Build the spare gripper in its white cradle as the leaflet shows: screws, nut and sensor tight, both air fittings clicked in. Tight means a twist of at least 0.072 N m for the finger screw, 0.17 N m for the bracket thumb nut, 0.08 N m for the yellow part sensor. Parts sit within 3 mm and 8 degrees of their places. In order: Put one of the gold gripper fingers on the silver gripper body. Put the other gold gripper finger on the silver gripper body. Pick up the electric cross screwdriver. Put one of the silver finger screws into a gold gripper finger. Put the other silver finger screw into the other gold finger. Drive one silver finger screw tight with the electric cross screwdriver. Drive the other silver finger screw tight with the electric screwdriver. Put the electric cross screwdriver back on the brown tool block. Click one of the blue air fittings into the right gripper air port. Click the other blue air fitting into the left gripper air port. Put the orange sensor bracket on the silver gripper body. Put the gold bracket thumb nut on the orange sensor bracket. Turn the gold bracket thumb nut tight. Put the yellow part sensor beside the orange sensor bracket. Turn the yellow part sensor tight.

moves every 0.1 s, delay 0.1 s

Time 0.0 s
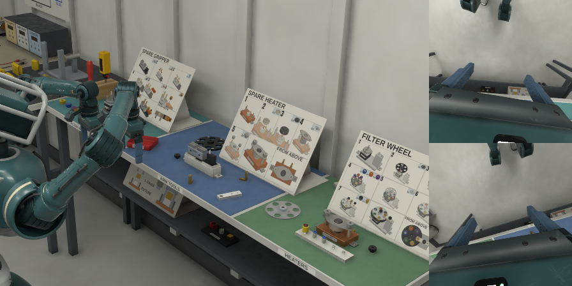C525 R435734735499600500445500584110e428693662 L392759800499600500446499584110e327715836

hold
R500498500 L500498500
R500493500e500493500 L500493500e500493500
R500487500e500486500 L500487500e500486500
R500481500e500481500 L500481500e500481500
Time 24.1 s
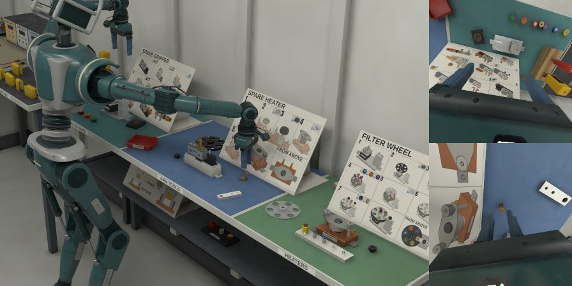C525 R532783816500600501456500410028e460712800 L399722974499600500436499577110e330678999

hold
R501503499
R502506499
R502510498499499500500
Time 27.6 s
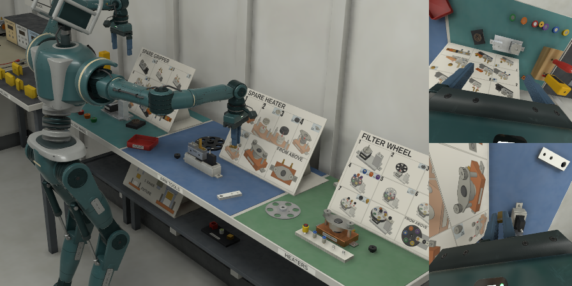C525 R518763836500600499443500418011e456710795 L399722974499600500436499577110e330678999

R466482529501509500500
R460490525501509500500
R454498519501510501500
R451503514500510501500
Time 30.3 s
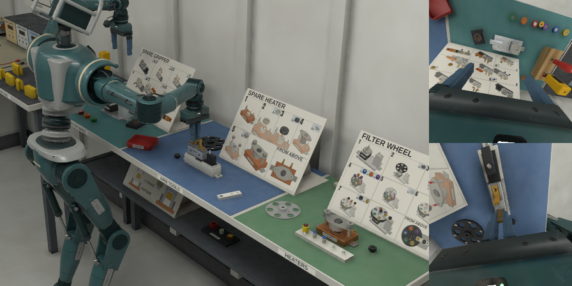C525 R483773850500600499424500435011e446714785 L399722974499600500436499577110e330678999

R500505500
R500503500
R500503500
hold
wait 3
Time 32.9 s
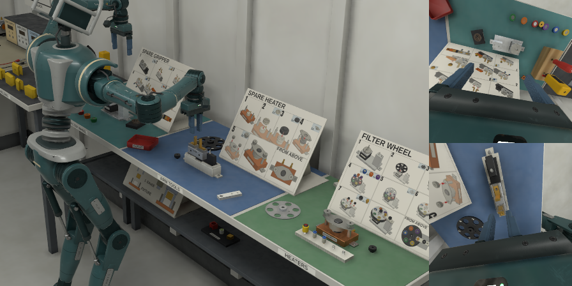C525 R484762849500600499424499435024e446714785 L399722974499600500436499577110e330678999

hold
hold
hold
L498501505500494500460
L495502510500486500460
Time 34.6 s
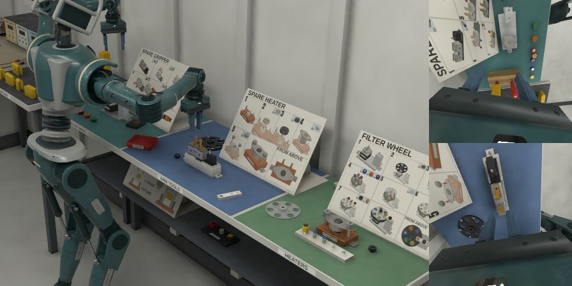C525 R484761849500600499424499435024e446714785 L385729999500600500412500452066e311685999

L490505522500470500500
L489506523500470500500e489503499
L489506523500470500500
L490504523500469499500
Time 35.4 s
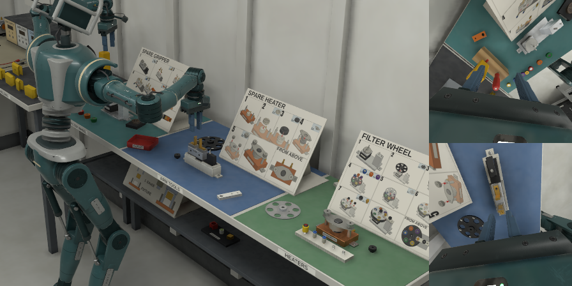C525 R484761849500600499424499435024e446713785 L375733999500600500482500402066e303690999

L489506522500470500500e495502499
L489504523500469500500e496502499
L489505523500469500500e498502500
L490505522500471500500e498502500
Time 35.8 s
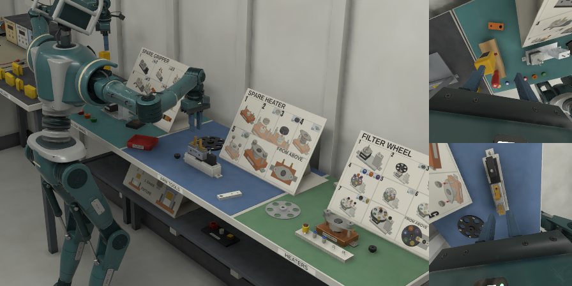C525 R484761849500600499424499435024e446714785 L371735999500600500529500404066e302691999

L492504518500476500500
L494503513500483500500
L497501506500491500500
hold
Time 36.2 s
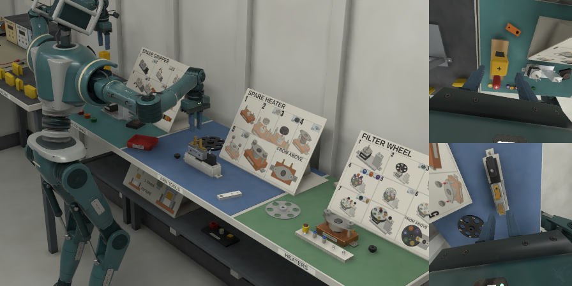C525 R484761849500600499424499435024e446714785 L367737999500600500558500419066e301691999

L500500500
hold
hold
L501503499500499500500
L501506499500497501500
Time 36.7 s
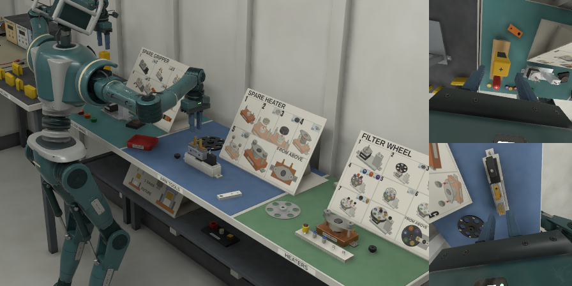C525 R484761849500600499424499435024e446714785 L367737999500600500559500419066e301692999

L500511499501496501500
L501516499501496501500
L500523499500497501500
L500527500500498500500
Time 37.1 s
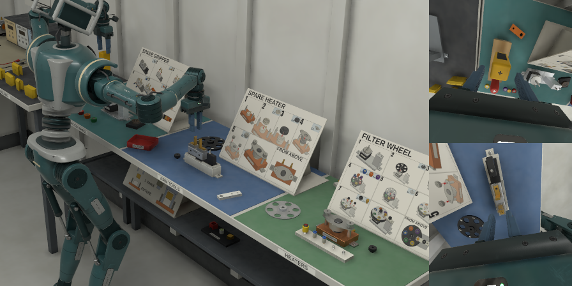C525 R484761849500600499424499435024e446714785 L367746999498600501564502423066e301694999

L500529500
L500528500
L499522500
L499516500
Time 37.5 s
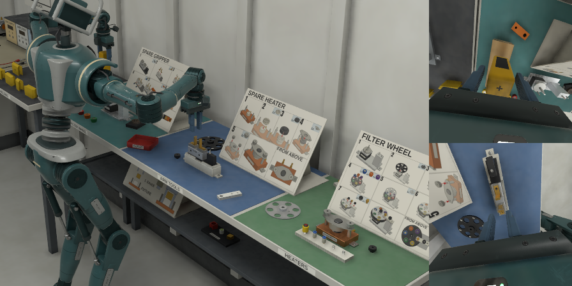C525 R484761849500600499424499435024e446714785 L367757999498600501564502423066e300697999

L500510500
L501505500
L500502500
hold
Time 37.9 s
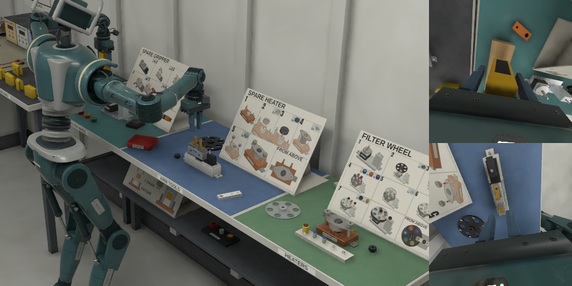C525 R484761849500600499424499435024e446714785 L367759999498600501564502423066e300698999

L500500500500500500460
L500500500500500500460
L500500500500500500460
L500500500500500500460
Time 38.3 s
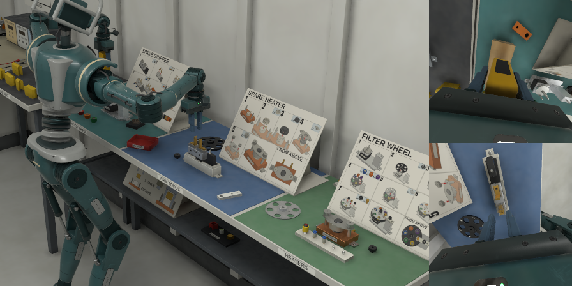C525 R484761849500600499424499435024e446714785 L367759999498600501564502423044e300698999

L500500500500500500460
L501500500500500500490
L501500500500500500490
L500500500500500500490
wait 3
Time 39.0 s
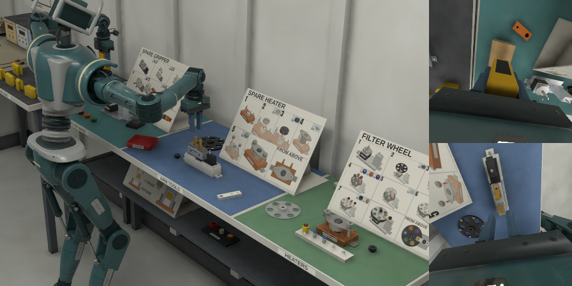C525 R484761849500600499424499435024e446714785 L367759999498600501564502423042e301698999

hold
R502500489500507500497 L500494500
R505500476500514500497 L500488500
R508500461501520500500 L501479499
R510501452501526499500 L501472499
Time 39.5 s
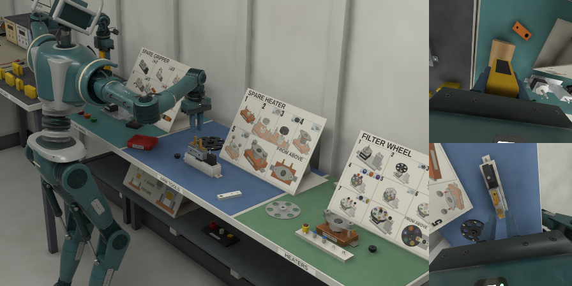C525 R485761842500600499416499446021e440715781 L367756999498600501564502423042e300697999

R511503448500528499500 L501470499
R510506448500528500500e476508488 L500471500
R510511449500528500500e478509490 L500474500
R510516450500528500500 L500476499
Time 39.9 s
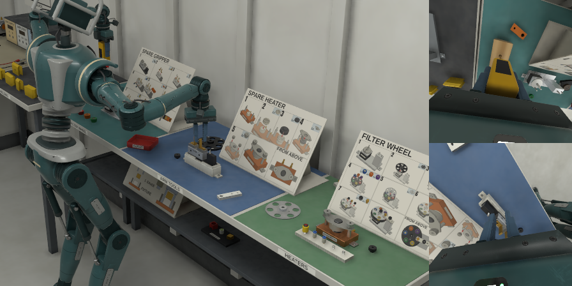C525 R491764817500600500400500491021e429719775 L367743999498600501564502423042e301694999

R510519450500527500500 L500478500
R510519453500525500500 L500480500
R508516463500520499500 L500480500
R506512473500515499500e496505499 L500479500
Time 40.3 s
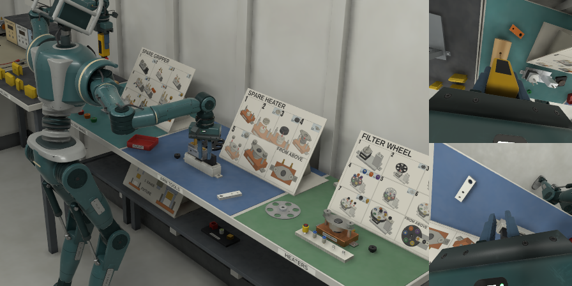C525 R495772797500600500404500528021e424719773 L367733999498600501564502424042e302691999

R503506486500508500500e499504500 L500478499499500499500
L501476499
R500500500 L501479500500500499500
L500484500
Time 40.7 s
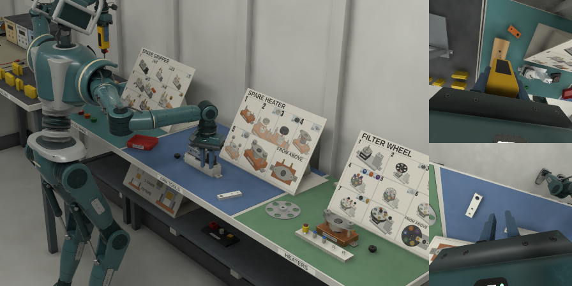C525 R496773793500600500406500535021e424720773 L368724999500600500565500424042e304688999

hold
L500497500
L500499500
hold
hold
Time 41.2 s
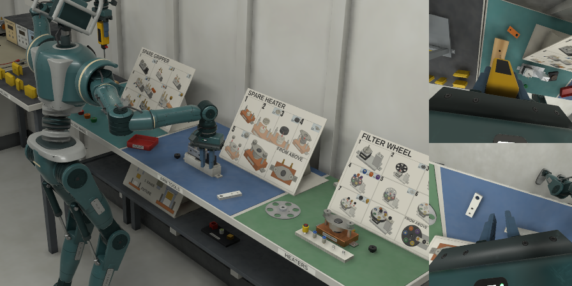C525 R496773793500600500406500535021e424720773 L368722999500600500565500424042e304688999

B500499500
B500497500
B500494500
B500491500
B500488500
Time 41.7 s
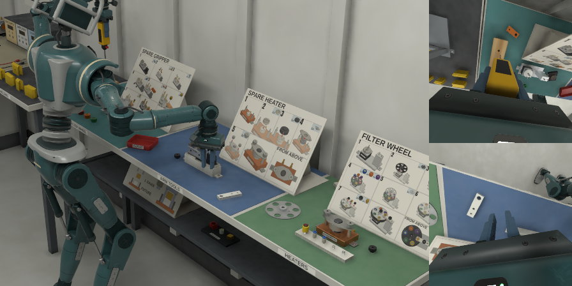C525 R498773791500600500406500535021e425720771 L370722999500600500565500424042e306688999

B500486500
B500484500
B500482500
B500480500
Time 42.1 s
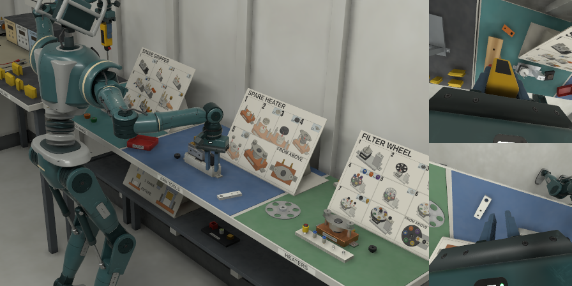C525 R502773786500600500406500535021e430720765 L374722999500600500565500424042e310688997

B500478500
B500476500
B500474501
B500471501
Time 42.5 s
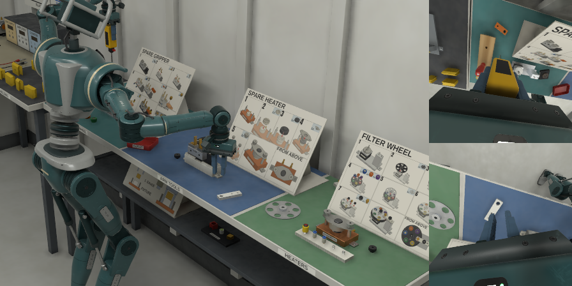C525 R510773777500600500406500535021e436720758 L381722999500600500565500424042e317688989

B500470500
B500469500
B500467500
B500466500
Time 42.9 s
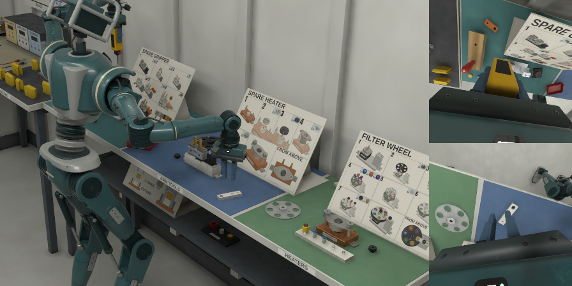C525 R517773768500600500406500535021e445720747 L389722999500600500565500424042e326688978

B500465500
B500463500
B500462500
B500462500
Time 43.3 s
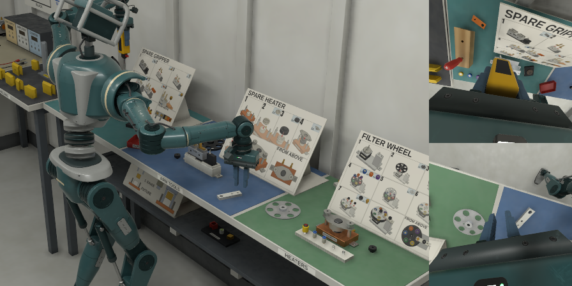C525 R528773755500600500406500535021e456720734 L399722999500600500565500424042e336688966

B499462501
B499461501
B500461500
B500460500
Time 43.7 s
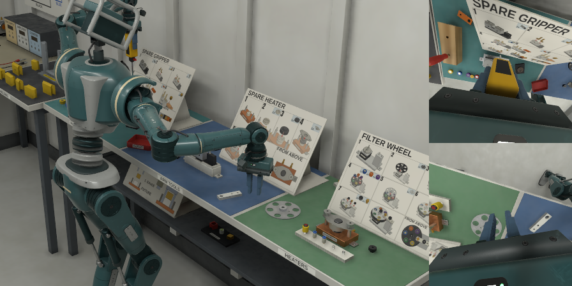C525 R539773742500600500406500535021e467720721 L410722987500600500565500424042e347688952

B500460500
B500461500
B500461500
B500462500
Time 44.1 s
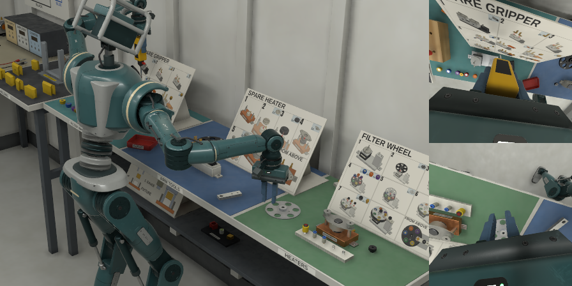C525 R550773729500600500406500534021e478720708 L421722974500600500565500424042e358688939

B500463500
B500463501
B500464501
B500466500
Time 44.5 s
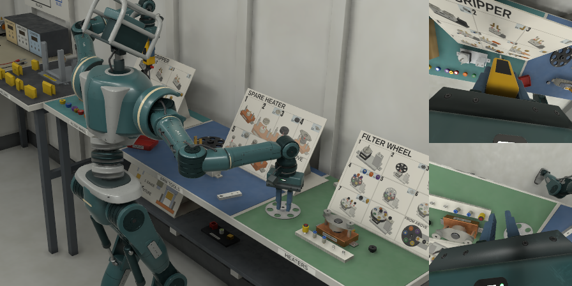C525 R562773715500600500406500534021e489720695 L433722960500600500565500424042e368688926

B500467500
B500468500
B500470500
B500472500
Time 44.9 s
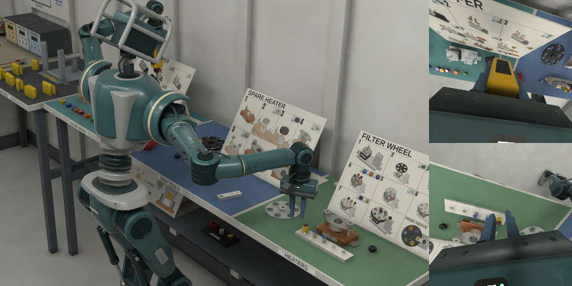C525 R570773705500600500406500534021e498720684 L441722950500600500565500424042e377688915

B500473500
B500475500
B500477500
B500480500
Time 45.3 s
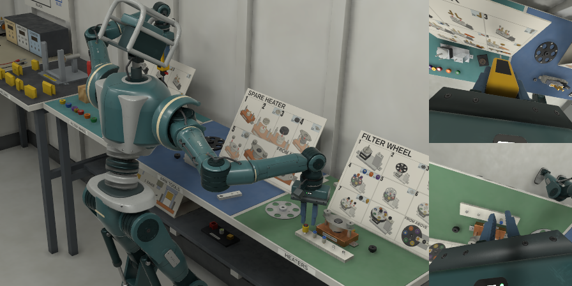C525 R578773696500600500406500534021e505720676 L449722941500600500565500424042e384688907

B500482500
B500484500
B500486501
B500489501
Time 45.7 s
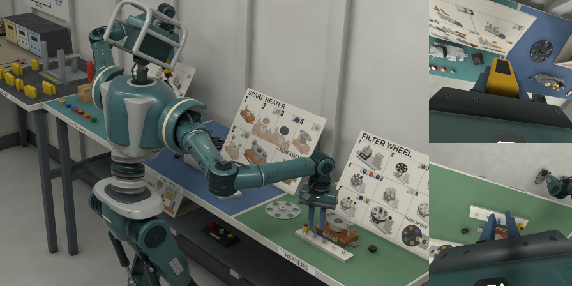C525 R582773691500600500406500534021e510720670 L452722936500600500565500424042e389688901

B500491500
B500493499
B500496500
hold
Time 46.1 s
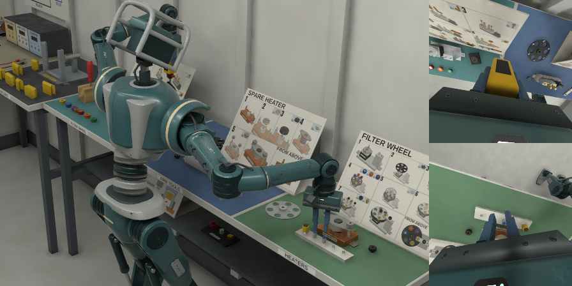C525 R584773689500600500406500534021e512720668 L454722934500600500565500424042e391688899

hold
hold
hold
hold
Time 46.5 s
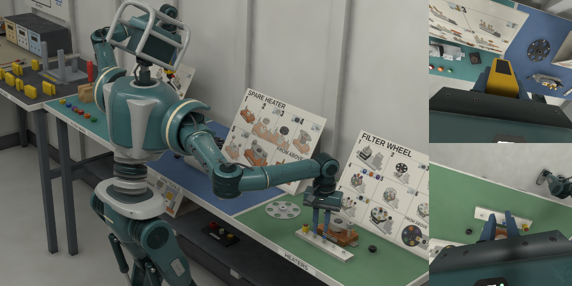C525 R584773689500600500406500534021e512720668 L454722934500600500565500424042e391688899

R506505503
R513510508
R522516513500499500500
R527521516
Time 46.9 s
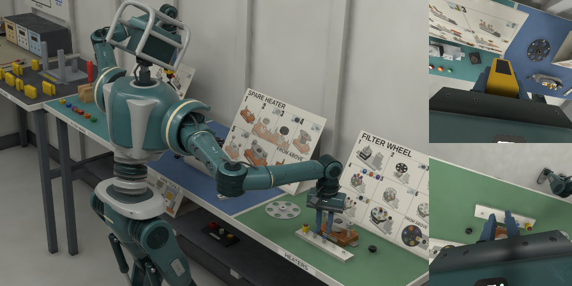C525 R591779693500600500406500533021e518719670 L454722934500600500565500424042e391688899

R523518514
R516512509
R508506505
hold
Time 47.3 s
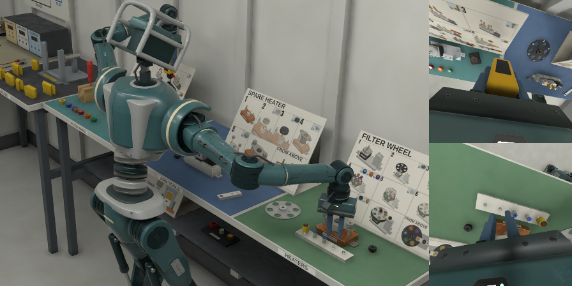C525 R597783697500600500406500533021e526717675 L454722934500600500565500424042e391688899

hold
hold
R500503499
R500506499
R500509499
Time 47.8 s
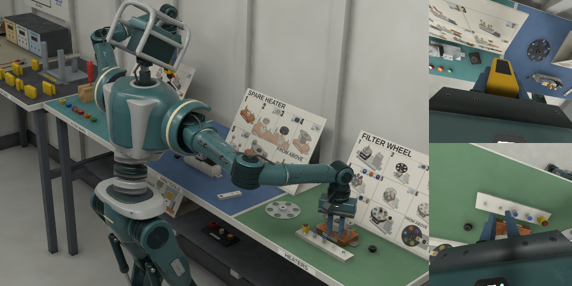C525 R597784697500600500406500533021e526717675 L454722934500600500565500424042e391688899

R499512499
R499513499
R500513499
R500512500
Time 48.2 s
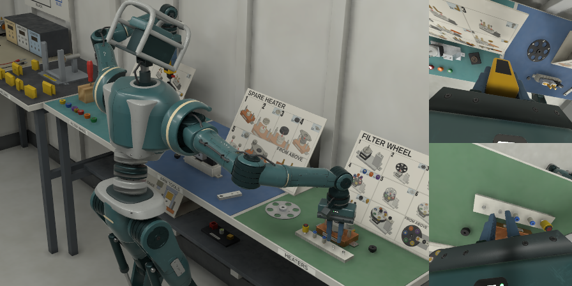C525 R596789697500600500406500533021e527716675 L454722934500600500565500424042e391688899

R500510500
R500508500
R500505500
hold
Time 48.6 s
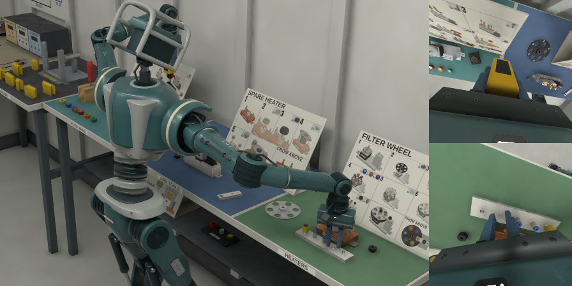C525 R596794697500600500406500533021e528716676 L454722934500600500565500424042e391688899

R500501500
R500500500500500500479
hold
hold
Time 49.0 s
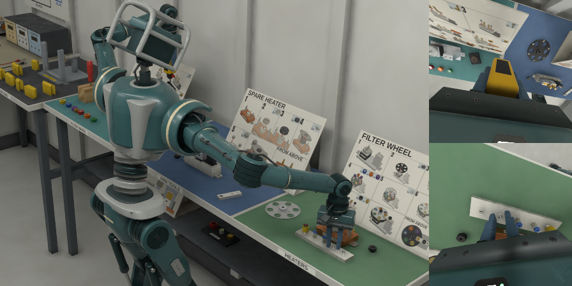C525 R596794697500600500406500533009e528716676 L454722934500600500565500424042e391688899

hold
hold
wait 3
R500498500
R500496500
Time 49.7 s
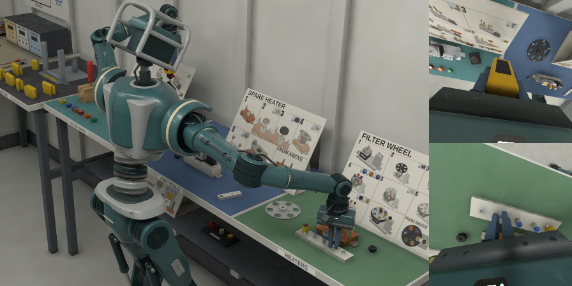C525 R596793697500600500406500533008e528716676 L454722934500600500565500424042e391688899

R500492500
R500488499e496504498
R500485499
R500482500
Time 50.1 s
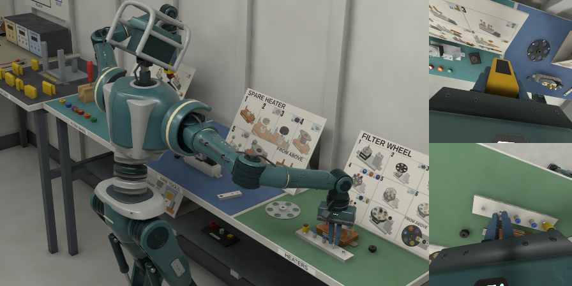C525 R596787697500600500406500533008e526717675 L454722934500600500565500424042e391688899

R500478500
R500474500
R499470500
R499468500500499500500
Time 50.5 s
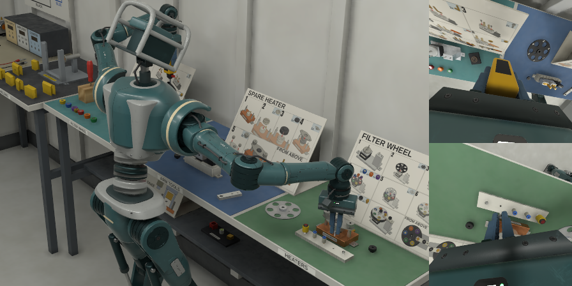C525 R596777697500600500406500533008e525717674 L454722934500600500565500424042e391688899

R498468502500497500500
R495470506500494501500
R489477514500488501500e499504500
R484486522500481500500
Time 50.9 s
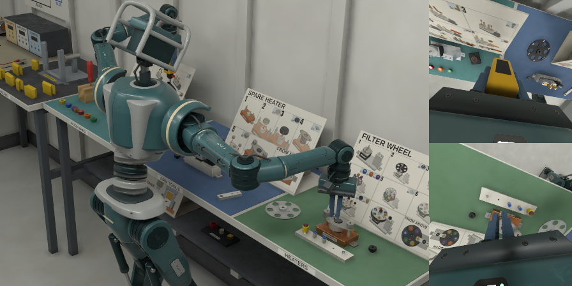C525 R594764700500600500403500523008e524717674 L454722934500600500565500424042e391688899

R479493530500475500500
R475498534500472500500
R473500536501470500500
R473501536501470501500
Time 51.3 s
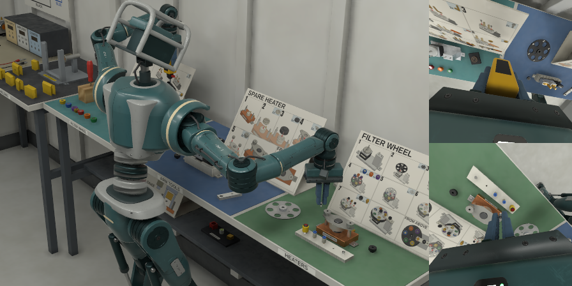C525 R582763716500600500403500476008e522718672 L454722934500600500565500424042e391688899

R474501536500469500500e504502503
R474500537500469500500
R474500537500470500500
R474500536500470500500
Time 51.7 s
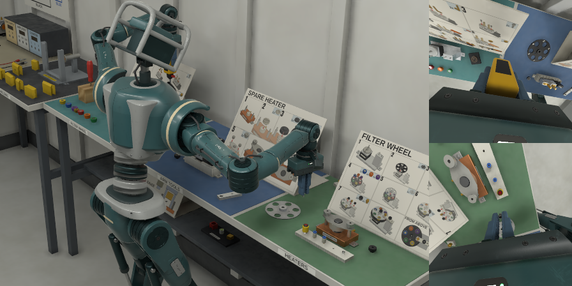C525 R570763733501600500424500435008e524718674 L454722934500600500565500424042e391688899

R474500536500469500500
R474500536501470501500
R473500536501470501500
R473500536500470500500
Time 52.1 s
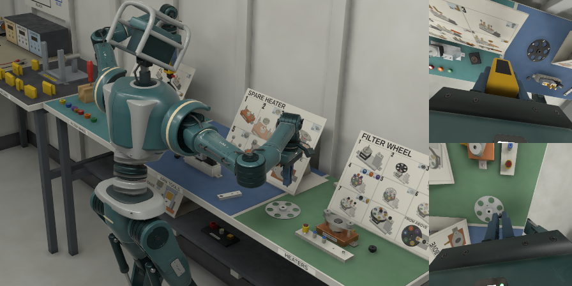C525 R560763747500600500457500410008e530715678 L454722934500600500565500424042e391688899

R474500536500470500500
R474500536500469500500
R474501537500469500500
R474500537500470500500e528488532
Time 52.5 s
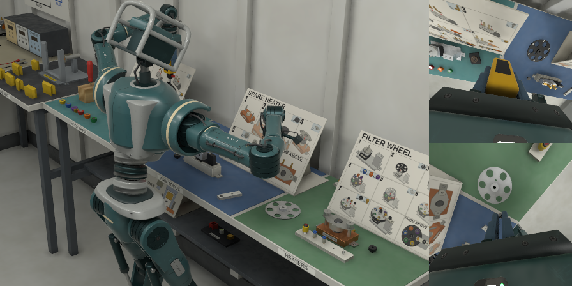C525 R546763765500600500509500400008e542711688 L454722934500600500565500424042e391688899

R474500536500470500500e528486535
R474500536501470500500e526487539
R473500536500470500500e525486543
R474500536500470500500
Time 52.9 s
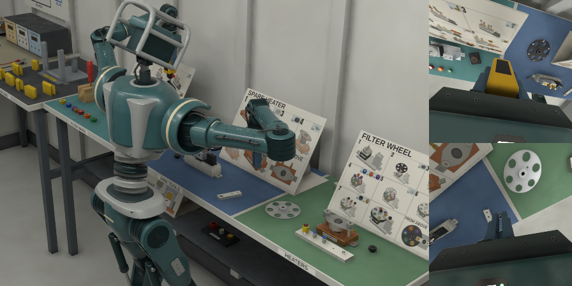C525 R535763781501600500552499415008e554705706 L454722934500600500565500424042e391687899

R474499536500470500500
R474500536500470500500
R474500536501470500500
R474500537500469500500
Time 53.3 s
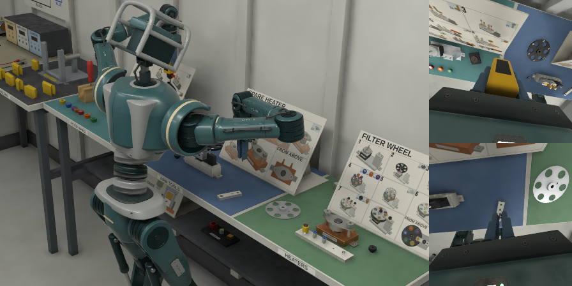C525 R525763795501600500582499443008e561702729 L454722934500600500565500424042e391688899

R474500537500469500500e502492555
R473500536500470500500
R474500535500470500500
R474500536500470500500
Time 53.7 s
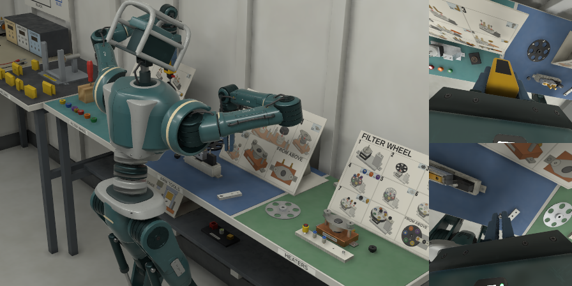C525 R513763811501600500599499486008e560699754 L454722934500600500565500424042e391688899

R474500537501470499500
R473499537501469499500
R474500535500470500500
R475500535500471500500
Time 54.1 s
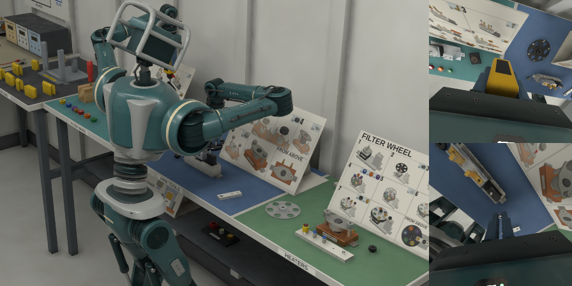C525 R500763829502600500593498538008e553700775 L454722934500600500565500424042e391688899

R477502532500473500500
R480506527500477500500
R487512519501484500500
R492516511501491500500
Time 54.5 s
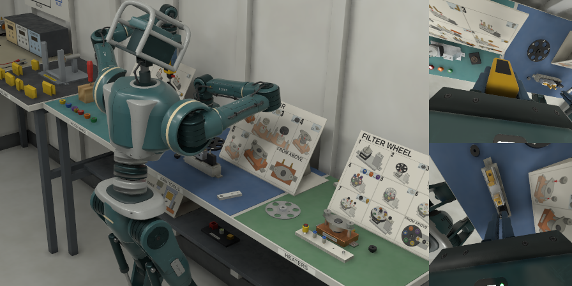C525 R492766839502600501578498563008e546703787 L454722934500600500565500424042e391688899

R497515504500496500500
R499511501
R500506500
hold
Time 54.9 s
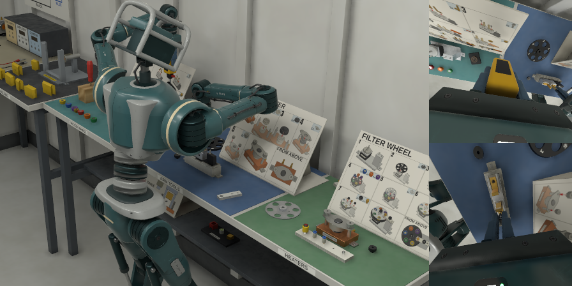C525 R491771840502600501576498565008e545706789 L454722934500600500565500424042e391688899

hold
hold
R500502499501500500500
R501505500
R501507500500500501500
